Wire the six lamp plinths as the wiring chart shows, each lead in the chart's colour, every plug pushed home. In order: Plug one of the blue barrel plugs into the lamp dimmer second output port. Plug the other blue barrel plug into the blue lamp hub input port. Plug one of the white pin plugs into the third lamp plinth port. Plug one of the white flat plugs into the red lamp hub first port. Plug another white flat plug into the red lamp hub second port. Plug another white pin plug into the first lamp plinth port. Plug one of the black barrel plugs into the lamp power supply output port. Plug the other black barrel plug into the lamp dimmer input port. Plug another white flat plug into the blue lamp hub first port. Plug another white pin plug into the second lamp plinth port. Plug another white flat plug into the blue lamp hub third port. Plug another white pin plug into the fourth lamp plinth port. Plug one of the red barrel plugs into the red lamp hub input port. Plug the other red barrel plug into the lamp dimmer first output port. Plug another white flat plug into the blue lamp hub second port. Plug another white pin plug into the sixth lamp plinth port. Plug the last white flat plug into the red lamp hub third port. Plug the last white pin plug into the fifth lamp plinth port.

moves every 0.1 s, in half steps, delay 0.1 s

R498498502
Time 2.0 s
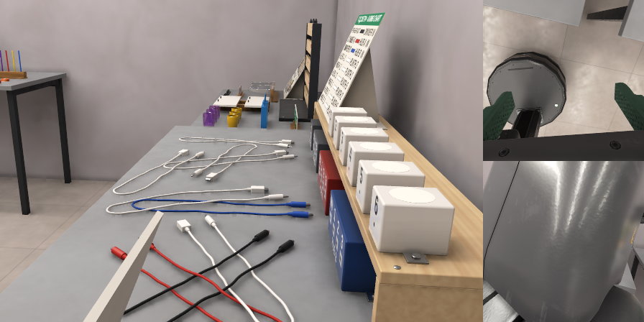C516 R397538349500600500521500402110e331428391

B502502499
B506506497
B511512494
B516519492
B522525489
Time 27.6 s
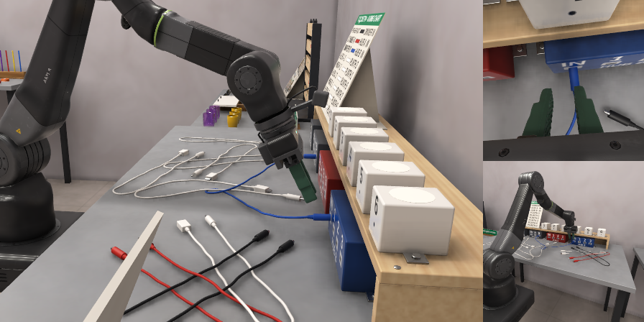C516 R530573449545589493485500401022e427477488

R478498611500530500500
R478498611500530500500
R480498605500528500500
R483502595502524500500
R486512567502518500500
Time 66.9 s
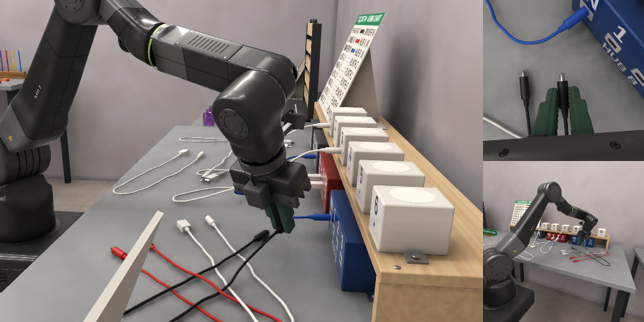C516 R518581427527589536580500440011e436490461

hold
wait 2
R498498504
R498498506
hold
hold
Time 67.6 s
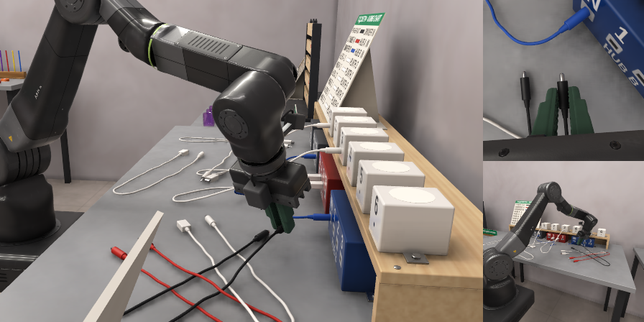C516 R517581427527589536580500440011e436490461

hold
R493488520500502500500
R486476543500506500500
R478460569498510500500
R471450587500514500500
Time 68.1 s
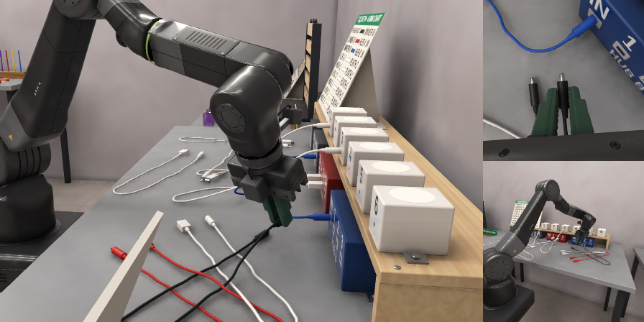C516 R516577434529589535578500437011e431483468

R469444599500516500500
R469444603500518500500
R469446604500518500500
R471450605502516500500
R472452605502516500500
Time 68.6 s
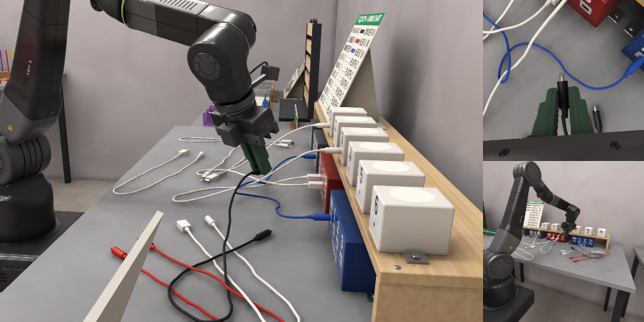C516 R508563461534589530566499425011e411470486

R474454607500518500500
R476456609500518500500
R478460611502518500500
R480464613502520500500
R484468613500520500500
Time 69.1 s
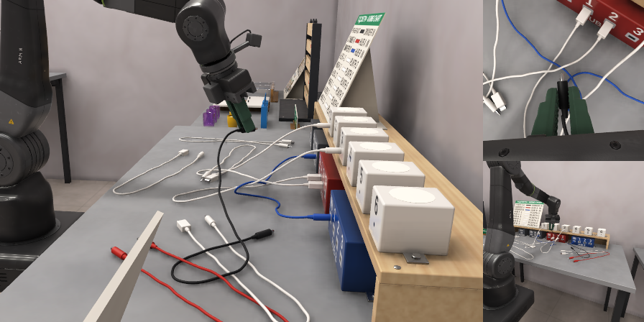C516 R502551492539589523552500415011e393464497

R488474614500518500500
R492480616502520500500
R498488616502520500500
R502496616502520500500
R508504617502520498500
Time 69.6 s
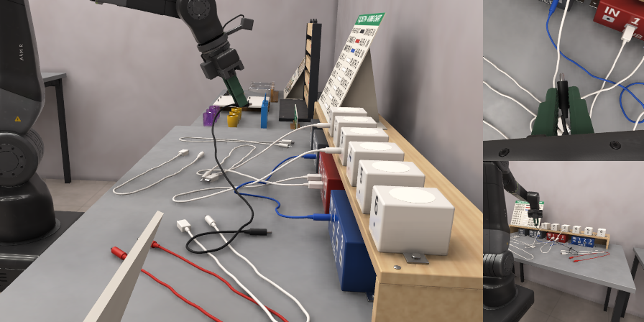C516 R500546524543589515535499406011e389464503

R514514615502520498500
R522526611502520500500
R530534608502520500500
R535542604502518500500
R535548600500518498500
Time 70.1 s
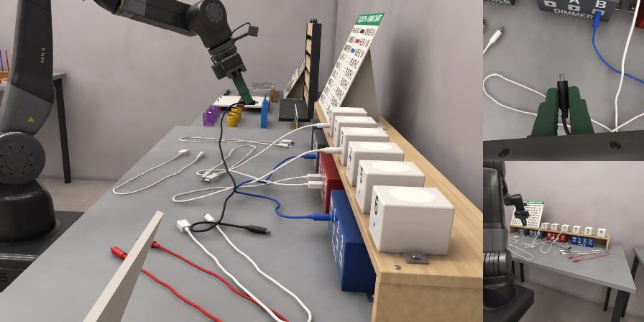C516 R506552556545589507516500401011e403469518

R537550598500518498500
R537548598502518498500
R539548596502518500500
R543550592502516500500
R556552585500514498500
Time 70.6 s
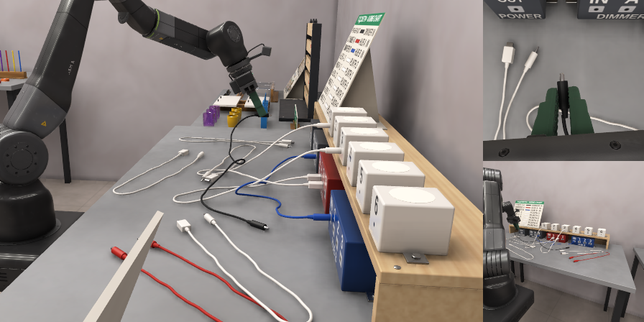C516 R518566584546589499498499400011e420483540

R568550572500512498500
R582548548
R587542525
R570530508
R546518498
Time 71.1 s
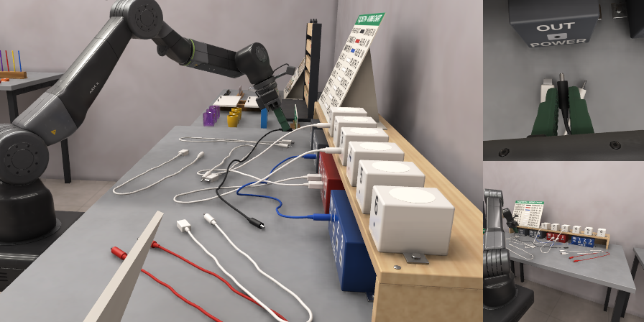C516 R539580598546589495491499400011e438504554

R522506495
hold
hold
R498496498
hold
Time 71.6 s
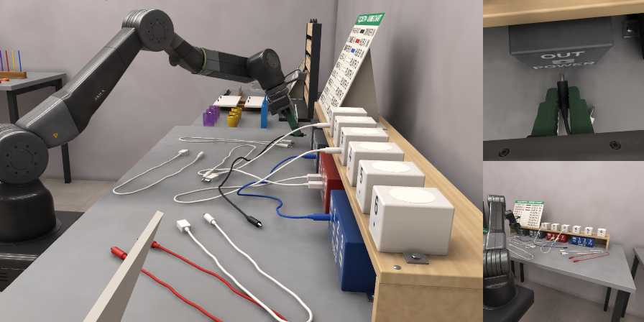C516 R543582598546589496492499400011e440506554

hold
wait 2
R506498496
R514498495502502500500
R516498495
R514498497
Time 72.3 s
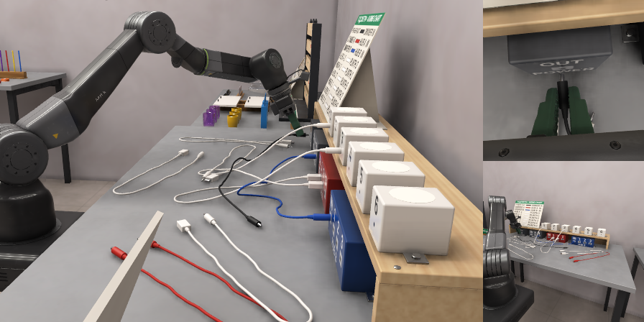C516 R546582597546589496491500400011e442508554

R514496497
R516496497
R520496497
R522498499
R518498499
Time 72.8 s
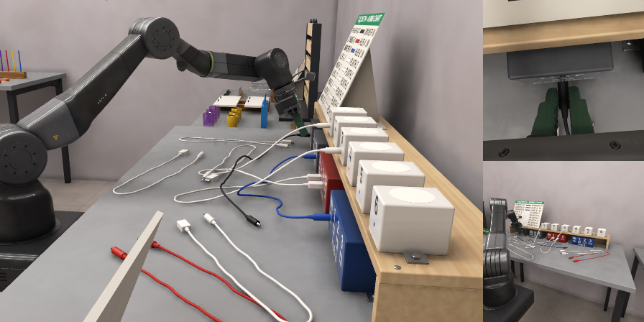C516 R549582597544589495490500400011e445512555

R510496499
R502496500
R494498500
hold
R494496500
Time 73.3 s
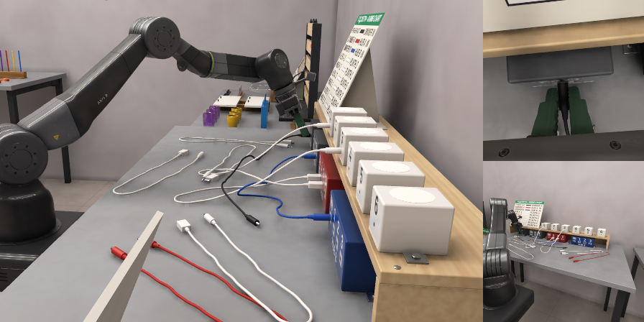C516 R549582597546589496491500400011e444510554

hold
hold
R498496500
R500498500500500500512
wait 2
R500498502
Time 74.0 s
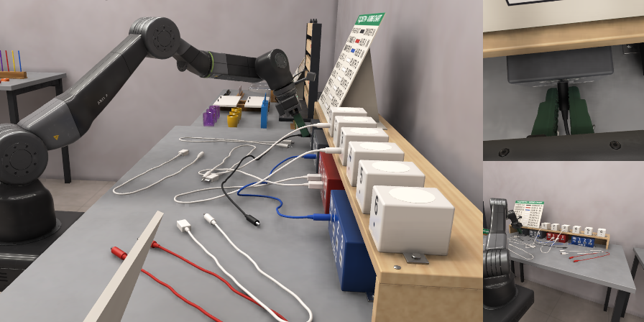C516 R549582597546589496491500400018e444511555

R498494500
R486476497
R474456493
R461450472500506500500
R451454443500512500500
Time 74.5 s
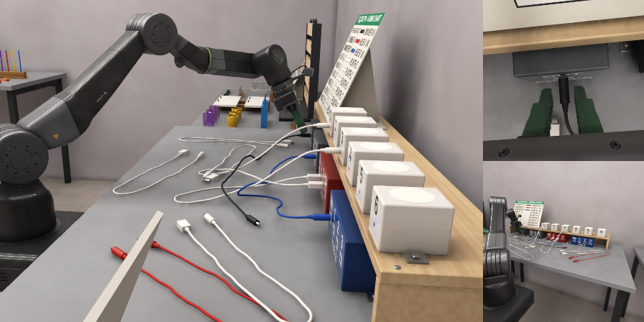C516 R546576596546589496490500400023e439504552

R444460415500516500500
R441468397500520500500
R440474393500522500500
R440476391498522502500
R442476389498522502500
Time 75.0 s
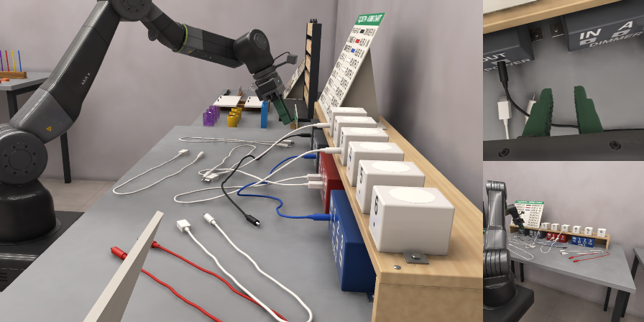C516 R530567571545588488473501404023e425483536

R442476389500522500500
R446480387500522500500
R450484383500524502500
R454488381500524502500
R458492380498524502500
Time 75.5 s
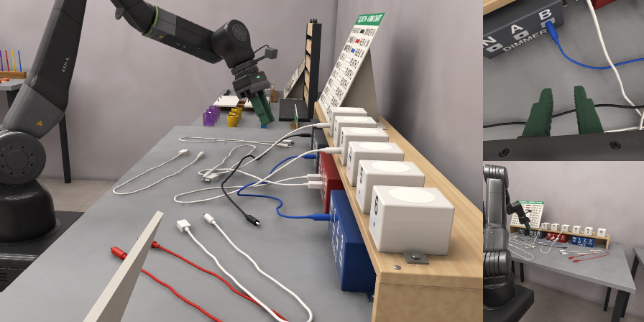C516 R515562540541589479453501412023e412472520

R464498378498524500500
R470504376500524500500
R474508376500524502500
R480512377498524502500
R486518377498524500500
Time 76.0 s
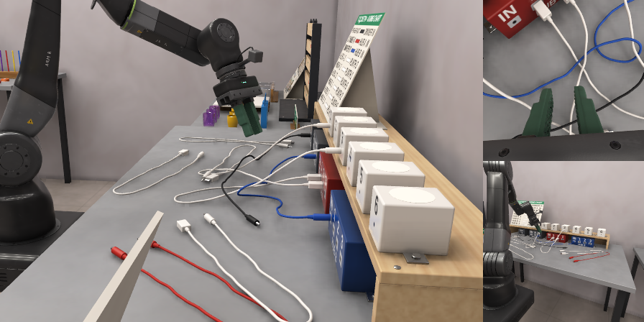C516 R506563506534589470434500424023e406468508

R490522377500524500500
R494524378500524500500
R496524378498524500500
R494524384498522500500
R493524396500520500500
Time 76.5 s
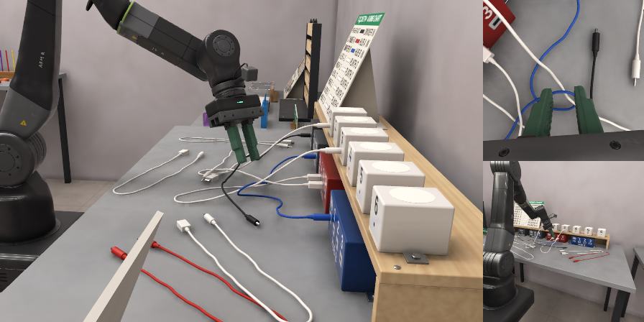C516 R503570472527589463419500441023e411469500

R496528426500516500500
R498526458498508500500
R499516484498504500500
R500504496
hold
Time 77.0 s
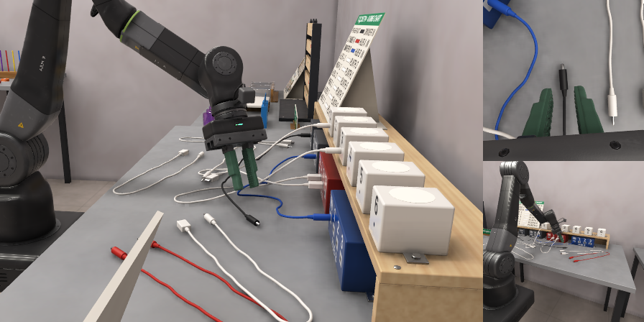C516 R503576458523589461414500450023e416471497

hold
R504518492
R509538484
R511548481
R509546482
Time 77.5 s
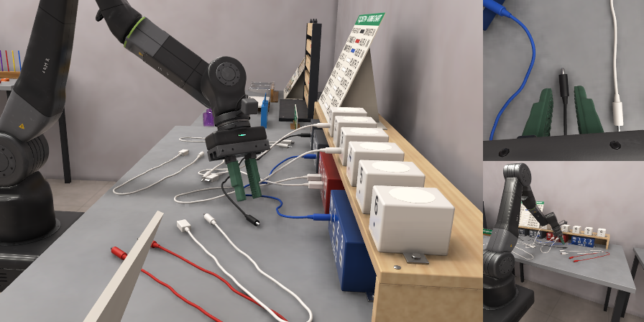C516 R505583455523589461414500450023e422474495

R505538488
R502528496
R500514500
hold
hold
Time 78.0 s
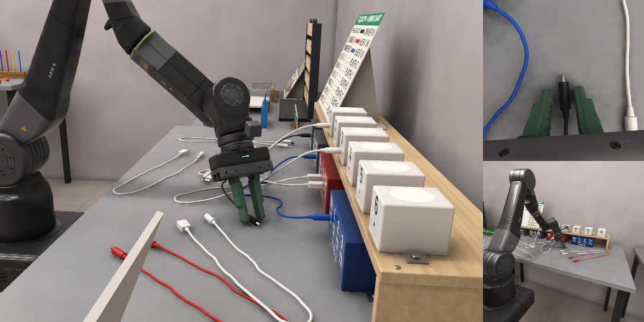C516 R506589454523589461414500450023e426476494

R498498500500500500485
hold
hold
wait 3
R498496502
R496480504500500500497
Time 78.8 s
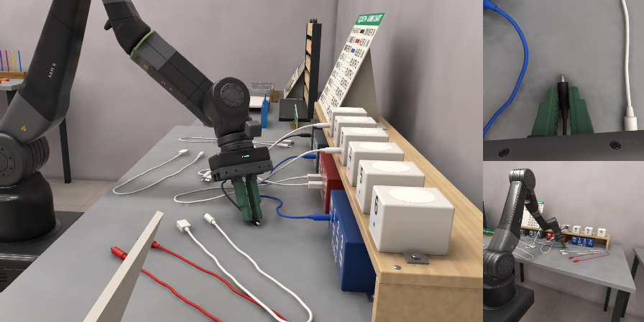C516 R506589454523589461414500450011e426476494

R496464504500500500497
R496458506500500500497
R496464506500500500497
R496478504500500500504
hold
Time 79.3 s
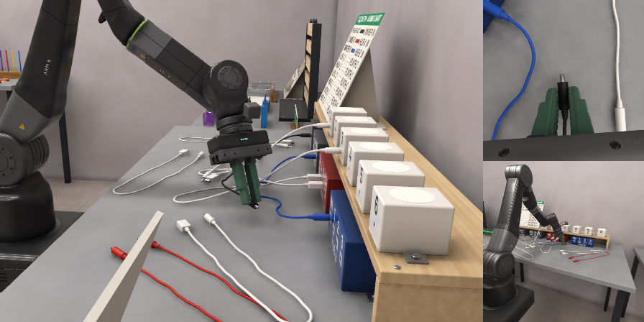C516 R505581455523589461414500450011e421473495

hold
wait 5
R498498498
hold
hold
hold
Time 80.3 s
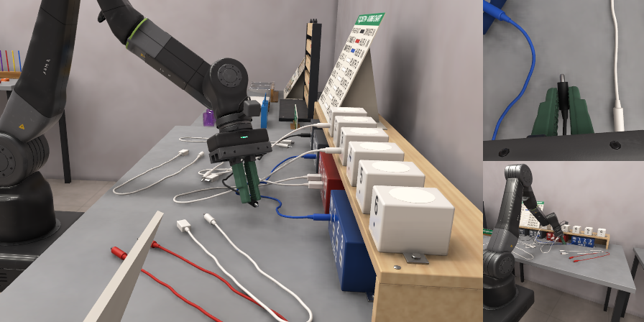C516 R505581455523589461414500450011e421473495

R491480512500496498500
R485458525500494498500
R480438547500488500500
R480432569500482502500
R487446593500476500500
